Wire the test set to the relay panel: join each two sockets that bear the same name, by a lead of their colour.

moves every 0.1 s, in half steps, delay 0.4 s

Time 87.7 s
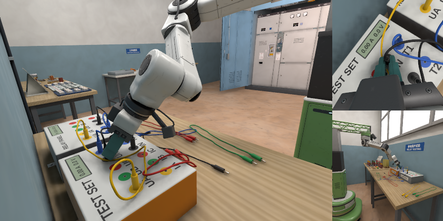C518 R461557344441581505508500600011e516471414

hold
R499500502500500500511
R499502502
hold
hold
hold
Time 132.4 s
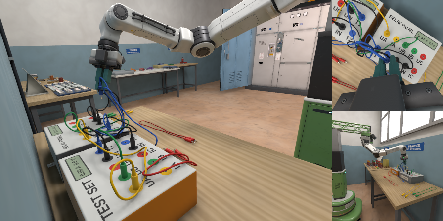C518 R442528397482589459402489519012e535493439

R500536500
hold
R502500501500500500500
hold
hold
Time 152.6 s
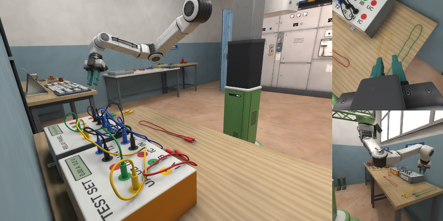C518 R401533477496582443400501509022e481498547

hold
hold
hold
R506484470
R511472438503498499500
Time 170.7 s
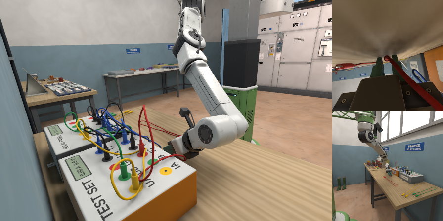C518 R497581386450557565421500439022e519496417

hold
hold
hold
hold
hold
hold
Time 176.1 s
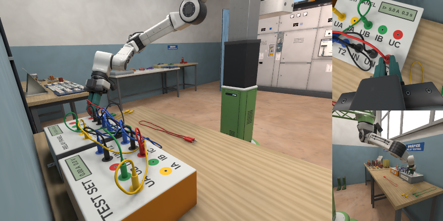C518 R418553423482582446406501534012e455484533

R500512500
R500522500
R499530502
R501532503
R501532503
R501520503
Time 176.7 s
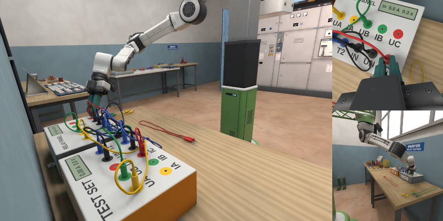C518 R418554423482582446406502534012e456485533

R501512503
R502502501
R502498501
R500496500
hold
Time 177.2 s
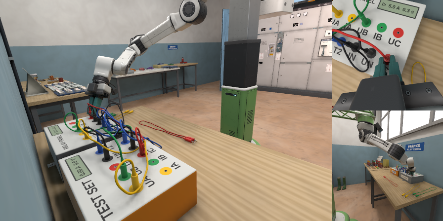C518 R418557423481581444406501534012e457488534

hold
R500498500
R500500500502500501511
hold
hold
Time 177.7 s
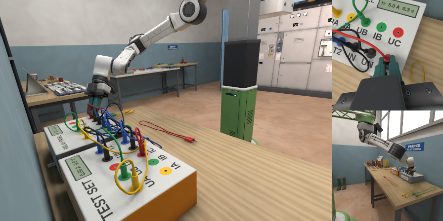C518 R418557423482582446406501534012e456487533

hold
hold
hold
hold
hold
R506470513
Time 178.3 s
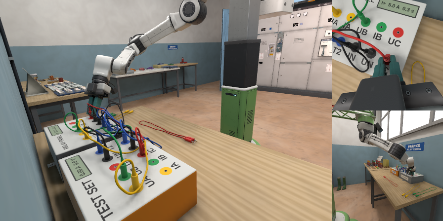C518 R418557423481583447406501534019e456487532

R508438524e497452533
R506406530
R504394531501502498500
R502408554506510496500
R500442583513520494500e515438552
R499498604523526489500e516450544
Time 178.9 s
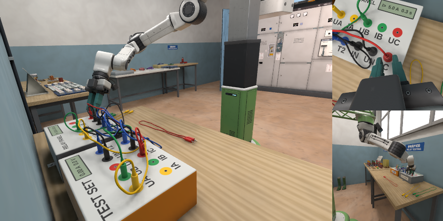C518 R419551425481583447406501534023e456483536

R498542614532528482500
R499562612540526476500
R502560607544524473500
R506554598545520469500
R507548589546516467500
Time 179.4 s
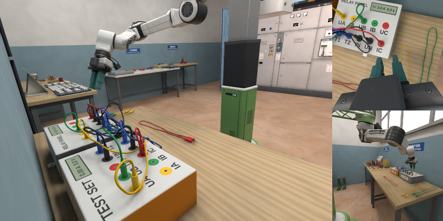C518 R419534443479588457411501546023e458466548

R505542580546512465500
R507538575545508463500e467490437
R509534571543508462500e467500431
R508532567543506462500
R510532561544504460500
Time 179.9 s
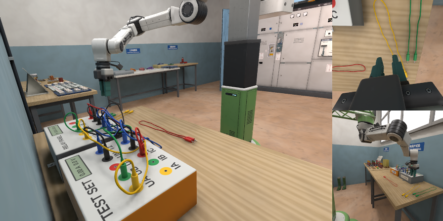C518 R420548470498600496423501564023e455458545

R512530557544504460500
R517536555541502463500
R519544553535502468500
R519546543524500479500
R517544531512500489500
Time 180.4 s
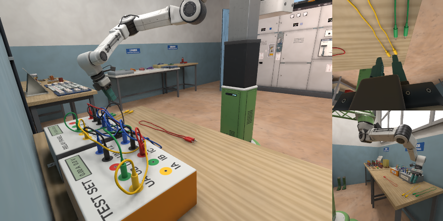C518 R422558489532588534427500569023e448461528

R511528517506500496500
hold
hold
hold
hold
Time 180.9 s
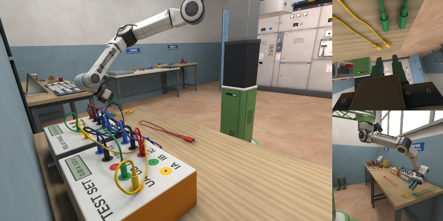C518 R427568501552567553429500570023e447476514

R509514510e502500505
R519528519
R524534523497500501500
R524534521
R521530520
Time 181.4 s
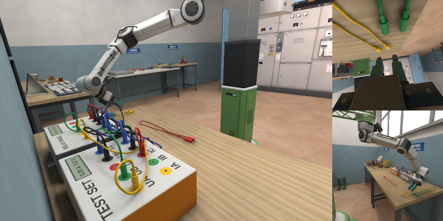C518 R427570501553566554429499570023e447477514

R514528515
R507520509
R505512504
R502504501
hold
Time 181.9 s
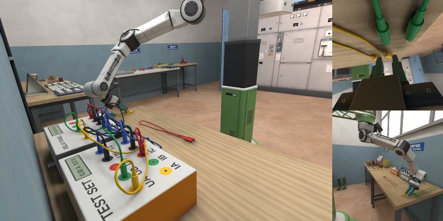C518 R433579507552567553429500570023e449480518

R500500500500500500478
hold
hold
hold
hold
hold
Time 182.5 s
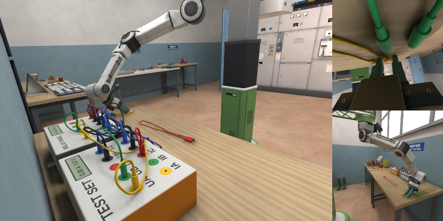C518 R434581508552567553429500570023e450482518

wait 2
R503466491
R506432477497498503500e488440523
R512410453489496507500e488418534
R520408433481496512500e490416535
R524412413471494517500
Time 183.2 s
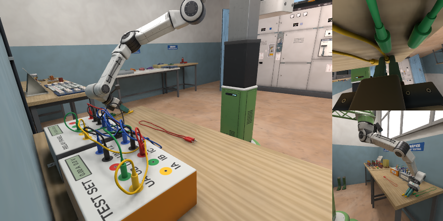C518 R434581508552567553429500570011e450483518

R528420404465492521500
R532428397460492522500
R536434392460490524500e509456529
R537440388460490524500e506464519
R538442386460490524500e504478512
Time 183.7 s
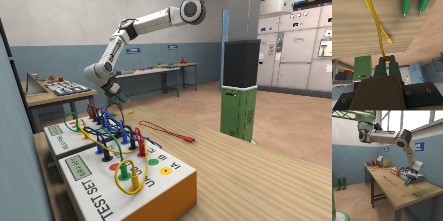C518 R437560494543578545426502567011e448463527

R539448382460490524500e501494504
R536448379460490524500
R531452375458490523500
R524456373457490525500e490518473
R510458370459490526500
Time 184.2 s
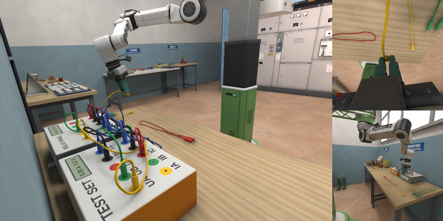C518 R447543466521596517419507558011e449452533

R494462366459490526500
R473468367460490524500
R454476371460490524500e493550455
R437488378459490526500e498558459
R426502385459490526500e504572465
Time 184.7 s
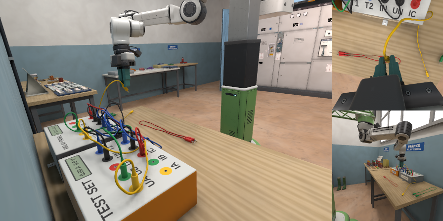C518 R453530433498598482412507547011e447455527

R420528397467492522500e508580460
R423552413475494517500e512580455
R438580436486496510500e515576457
R455594459494498506500e518570462
R471590479497500503500e518558473
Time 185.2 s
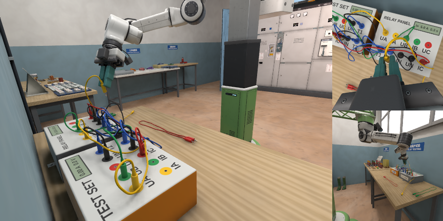C518 R441525400481583448407502537011e446469516

R486574493
R494544500
hold
hold
hold
